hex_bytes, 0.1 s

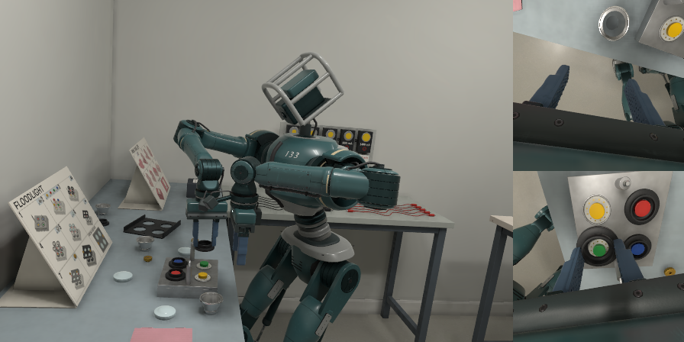R -108 442 1109, 1 100 -1, -97 1 -25, 41. L -7 402 956, 0 100 1, -17 -1 99, 74. Base. Camera 574, 2 20 98, 100 -9 0

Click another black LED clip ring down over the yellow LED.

863804810800800800B8880080080080080080052E800800800
